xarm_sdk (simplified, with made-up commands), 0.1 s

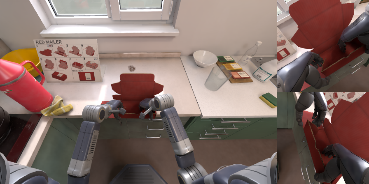R 443 -49 823, -8 -10 -99, 78 61 -13, 69, tips 16 4 124, 21 89 125, 4 89 125, -13 90 121, -28 91 109. L 429 105 848, -3 -21 -98, -100 8 1, 45, tips 15 -17 124, 21 -77 125, 4 -77 125, -12 -77 122, -28 -78 109. Base. Head 0 52. Camera 103 -1 1467, 62 0 -79, 0 -100 0
right.set_servo_cartesian([442.7, -49.4, 822.8, -172.7, 1.8, 128.3])
right.set_gripper_position(615)
right.move_thumb(15.6, 4.4, 124.3)
right.move_index(21.3, 88.9, 125.4)
right.move_middle(4.1, 88.8, 125.3)
right.move_ring(-12.5, 89.5, 121.4)
right.move_little(-27.6, 91.1, 108.6)
left.set_servo_cartesian([429.4, 104.6, 847.6, 179.5, -12.4, -94.7])
left.set_gripper_position(397)
left.move_thumb(15.4, -17.1, 123.9)
left.move_index(21.3, -77.3, 125.3)
left.move_middle(4.3, -76.6, 125.0)
left.move_ring(-12.2, -76.6, 121.5)
left.move_little(-27.7, -78.0, 109.3)
base.move(0.0, 0.0, 0.0)
head.move(0.0, 52.0)

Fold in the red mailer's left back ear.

right.set_servo_cartesian([441.9, -50.5, 811.6, -170.3, 1.9, 128.3])
right.set_gripper_position(694)
right.move_thumb(14.6, 4.4, 124.3)
right.move_index(21.2, 107.8, 121.5)
right.move_middle(4.1, 88.6, 125.3)
right.move_ring(-12.5, 89.7, 121.4)
right.move_little(-27.6, 91.3, 108.6)
left.set_servo_cartesian([440.2, 120.1, 878.6, 178.0, -14.0, -94.4])
left.set_gripper_position(63)
left.move_thumb(17.4, -49.1, 115.9)
left.move_index(20.3, -61.3, 122.3)
left.move_middle(4.3, -67.6, 123.0)
left.move_ring(-12.2, -74.9, 121.5)
left.move_little(-27.7, -76.4, 109.3)
base.move(0.0, 0.1, 0.0)
